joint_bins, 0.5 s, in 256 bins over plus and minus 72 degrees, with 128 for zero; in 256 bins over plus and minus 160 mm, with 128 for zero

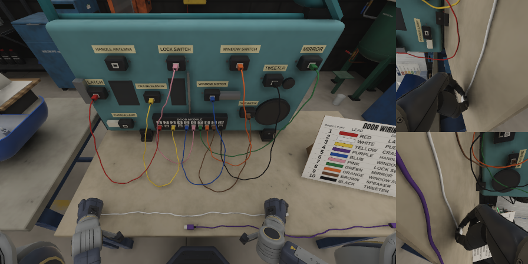R joints -70 -45 20 109 -43 -77 51, 295 -331 14, 3 -71 -71, 100 4 0, 4, tips 15 33 124, 16 59 125, 7 44 68, -10 40 60, -21 40 55. L joints 16 -30 15 106 -16 -24 -30, 294 442 14, 1 71 -71, -100 1 0, 3, tips 15 -34 124, 16 -61 126, 7 -44 69, -10 -40 61, -21 -40 55. Torso joints 591. Base. Head 0 48. Camera 109 -1 710, 67 0 -74, 0 -100 0

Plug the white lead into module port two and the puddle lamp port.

128 128 128 129 128 127 127 0 128 128 128 128 128 128 128 128 124 128 129 127 127 129 125 128 128 128 130 128 126 128 0 128 128 128 128 129 128 128 128 123 127 127 125 128 127 125 128 128 128 128 128 128
